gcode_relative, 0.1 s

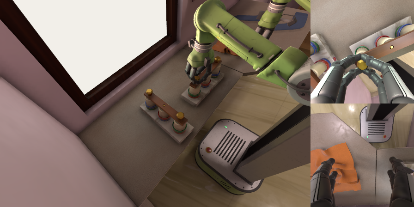R 232 -202 138, 0 0 -100, 0 100 0, 126, tips 18 -74 147, 18 74 147, -18 74 147, -18 -74 147. L 327 177 132, 0 1 -100, -47 -88 -1, 0, tips 19 3 145, 18 -7 146, -18 -4 145, -18 6 146. Base. Camera 111 602 603, 45 -37 -81, -72 -69 -9

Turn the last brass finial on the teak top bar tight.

T2 G91 G1 X0.0 Y0.0 Z0.0 A0.0 B0.0 C0.0 S10.4
T2 M100 (thumb) 0.0 2.5 0.0
T2 M100 (index) 0.0 -2.3 -0.1
T2 M100 (middle) 0.0 -2.3 0.1
T2 M100 (ring) 0.0 2.5 0.1
